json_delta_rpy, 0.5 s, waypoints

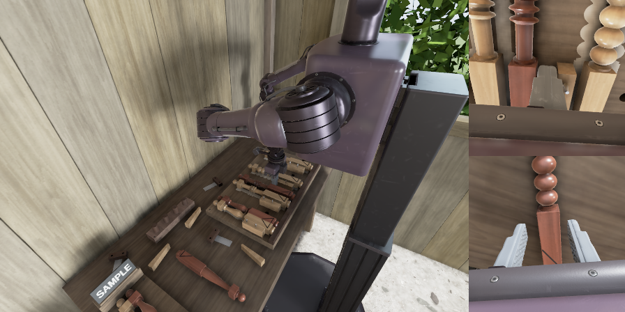R 510 -484 864, 1 0 -100, -39 92 0, 47. L 267 -88 856, 0 1 -100, 0 -100 -1, 0. Base. Camera -32 596 1546, 48 -65 -59, -83 -56 -6

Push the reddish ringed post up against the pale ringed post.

{"right": {"position": {"x": -0.2, "y": 0.0, "z": 0.1}}, "left": {"position": {"x": 0.2, "y": 18.1, "z": -4.9}, "rotation": {"roll": -0.5, "pitch": -0.3, "yaw": 0.0}}, "base": {"forward": -0.1, "left": 0.1, "turn_left": 0.0}}
